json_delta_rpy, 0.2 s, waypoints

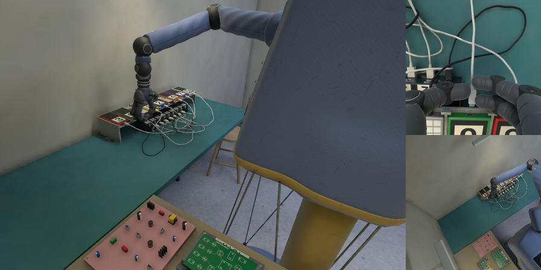R 757 -105 104, 0 7 -100, 2 100 7, 3, tips 0 -16 158, 15 6 160, -15 13 159. Base. Camera -7 686 629, 40 -77 -49, -87 -49 5

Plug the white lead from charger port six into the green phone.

{"arm": {"position": {"x": 0.4, "y": -0.3, "z": -1.9}, "rotation": {"roll": -0.2, "pitch": -0.2, "yaw": 0.1}, "grip": 0.00, "thumb": {"thumb_x": 0.0, "thumb_y": 10.3, "thumb_z": -6.7}, "index": {"index_x": 0.0, "index_y": -8.5, "index_z": -5.8}, "middle": {"middle_x": 0.0, "middle_y": -8.5, "middle_z": -4.6}}, "base": {"forward": 0.1, "left": 0.0, "turn_left": 0.0}}
